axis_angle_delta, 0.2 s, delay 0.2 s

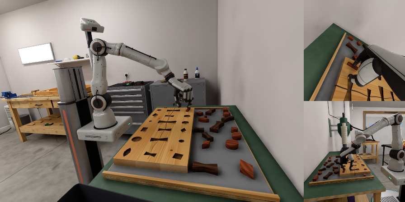R 615 101 73, -3 1 -100, 98 -19 -4, 21, tips 22 37 177, 21 96 178, 9 61 105, -14 57 93, -30 56 84. Base. Camera 727 -876 369, -31 92 -25, 95 29 -10

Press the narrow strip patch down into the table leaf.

position: 0.2 0.1 0.3; rotation: 0.13 0.63 -0.77 0.6; gripper: 2.1; thumb: 0.0 0.0 0.0; index: 0.0 0.0 0.0; middle: 0.0 0.1 0.0; ring: 0.0 0.0 0.1; little: 0.0 0.0 0.0
base: 0.0 0.0 0.0
